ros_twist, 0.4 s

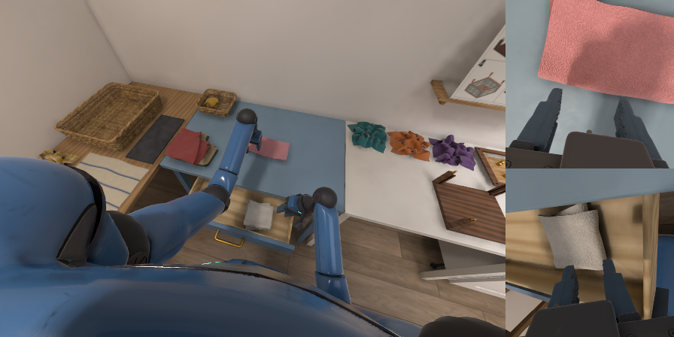R 399 -31 792, 0 48 -87, 0 -87 -48, 30. L 666 179 853, 27 -1 -96, -9 -100 -1, 62. Base. Camera 99 19 1530, 54 15 -83, 27 -96 0

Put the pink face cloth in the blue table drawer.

right_twist: {linear: {x: 0.000, y: 0.000, z: 0.000}, angular: {x: 0.00, y: 0.00, z: 0.00}}
right_gripper: {position: 0.030}
left_twist: {linear: {x: 0.113, y: -0.095, z: -0.031}, angular: {x: -0.02, y: 0.19, z: 0.05}}
left_gripper: {position: 0.062}
cmd_vel: {linear: {x: 0.000, y: 0.000}, angular: {z: 0.000}}
